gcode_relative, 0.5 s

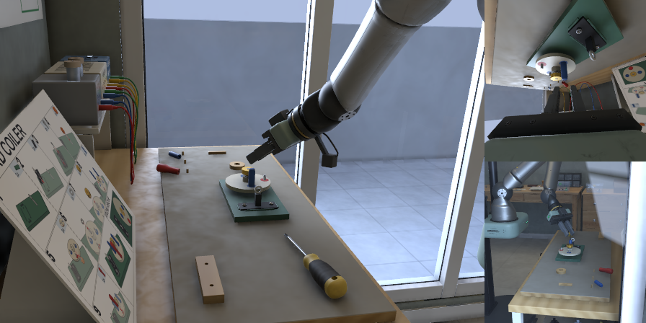R 471 -352 121, 53 -55 -64, 71 70 0, 21. Base. Camera 702 558 429, -20 -92 -32, -98 20 3

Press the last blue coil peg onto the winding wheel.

M100 (base) 0.1 -29.6 0.0
